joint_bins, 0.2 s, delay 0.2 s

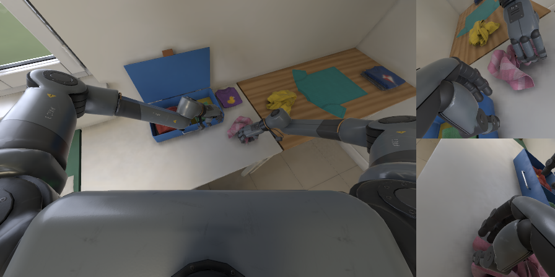R joints 49 60 -99 73 -31 38 65, 466 -222 30, 0 0 -100, -1 100 0, 24, tips 17 27 124, 25 67 125, 6 67 125, -14 68 121. L joints 72 42 -110 96 17 -15 70, 526 -33 129, 5 -7 -100, -53 84 -9, 34, tips 17 -22 124, 26 -72 125, 6 -72 125, -15 -73 121. Torso joints 790. Base. Head 0 63. Camera 113 0 744, 45 0 -89, 0 -100 0

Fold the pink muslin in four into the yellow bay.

128 128 128 128 128 128 128 31 128 130 128 127 125 128 128 126 128 129 126 128 128 128 128 128 128 128 128 91 128 128 128 128 128 128 128 128 128 128 128 128 128 128 128 128 128 128
